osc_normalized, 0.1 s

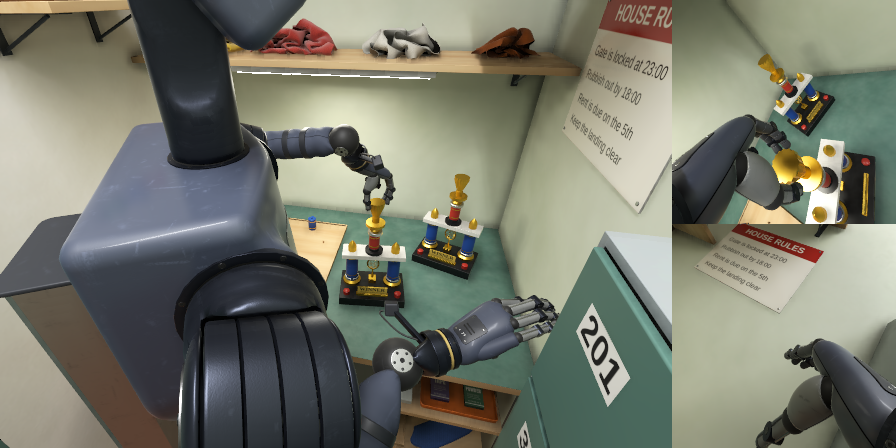R 468 -83 1138, 84 -2 -54, 54 -2 84, 96, tips 15 -12 123, 21 106 124, 4 106 125, -13 107 122, -28 104 102. L 423 403 1123, 0 -1 -100, -95 -32 1, 47, tips 16 -16 125, 24 -78 126, 6 -78 126, -10 -41 66, -21 -39 60. Base. Camera 78 -360 1602, 24 80 -55, 96 -29 -1

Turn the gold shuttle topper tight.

[0.000, 0.000, 0.000, 0.000, 0.000, 0.000, -1.00, 0.000, 0.000, 0.000, 0.000, 0.000, 0.000, 0.000, 0.000, 0.000, 0.000, 0.000, 0.000, 0.000, 0.000, 0.000, 0.000, 0.003, -0.001, 0.002, -0.002, 0.208, 0.01, 0.000, 0.000, 0.000, 0.000, 0.000, 0.000, 0.000, 0.000, 0.000, 0.000, 0.000, 0.000, 0.000, 0.000, 0.000, 0.000, 0.000, 0.000]
